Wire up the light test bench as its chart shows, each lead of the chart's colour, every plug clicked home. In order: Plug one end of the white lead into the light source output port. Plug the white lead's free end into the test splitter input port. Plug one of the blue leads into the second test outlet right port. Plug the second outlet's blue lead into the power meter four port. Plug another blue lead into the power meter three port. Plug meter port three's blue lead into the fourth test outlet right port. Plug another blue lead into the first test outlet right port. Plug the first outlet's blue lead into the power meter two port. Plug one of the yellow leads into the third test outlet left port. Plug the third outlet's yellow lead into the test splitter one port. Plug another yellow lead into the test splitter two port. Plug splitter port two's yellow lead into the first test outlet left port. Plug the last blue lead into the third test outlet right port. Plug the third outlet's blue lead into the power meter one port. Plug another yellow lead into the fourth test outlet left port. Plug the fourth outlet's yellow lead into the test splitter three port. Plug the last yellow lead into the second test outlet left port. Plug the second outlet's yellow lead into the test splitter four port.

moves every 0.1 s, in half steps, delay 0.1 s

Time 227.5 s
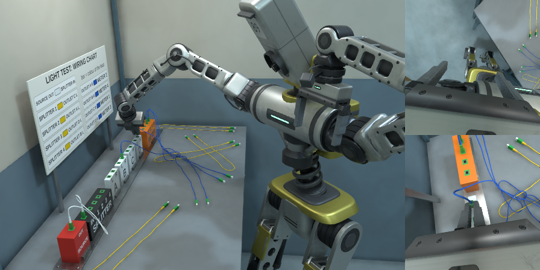C524 R424656623507582557599500488007e479568588 L564589451490600500450495586110e607556393

R500526500
R500528500
R500530500
hold
hold
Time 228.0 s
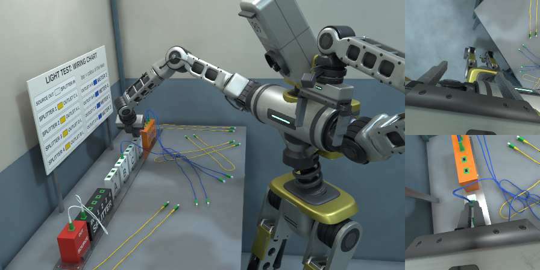C524 R424658622507581559599501488008e477570587 L565590451490599500450495586110e607556393

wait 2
R500514500
R500506500
R500504500
R500502500
hold
